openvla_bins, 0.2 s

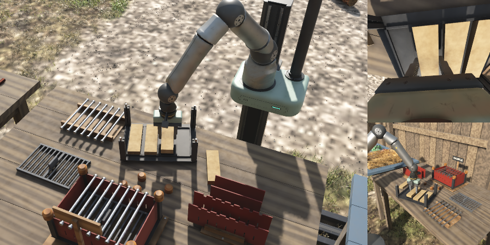R -66 54 1603, -3 73 68, -100 -2 -3, 50. Base. Camera 1189, 3 -73 -68

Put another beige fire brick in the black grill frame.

127 132 132 128 128 128 92 128 128 128
